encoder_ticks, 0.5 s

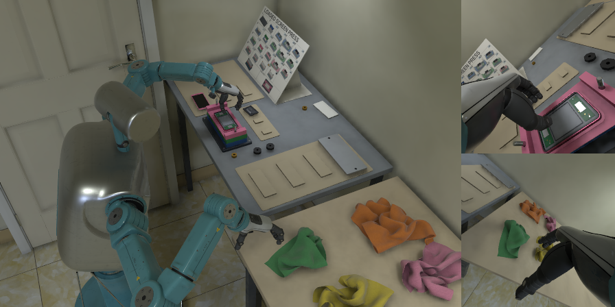R joints 140 84 -92 123 87 -86 39, 474 -370 194, 0 0 -100, 100 0 0, 96, tips 15 -12 123, 21 106 124, 4 106 125. L joints 107 73 -79 111 67 -77 51, 569 378 102, 0 0 -100, -98 -20 0, 43, tips 15 -17 124, 21 -74 125, 4 -77 125. Torso joints 156. Base. Camera 229 -1176 1318, 15 72 -68, 97 -23 -2
3640,3002,1003,3443,3039,1069,2490,96,15,-12,123,21,106,124,4,106,125,3267,2880,1153,3314,2806,1170,2625,43,15,-17,124,21,-74,125,4,-77,125,156,0,0,2048

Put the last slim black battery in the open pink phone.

3640,3002,1003,3443,3038,1070,2490,96,15,-12,123,21,106,124,4,106,125,3241,2785,1135,3060,2786,1246,2533,26,16,-29,122,21,-65,124,4,-69,124,156,0,0,2048
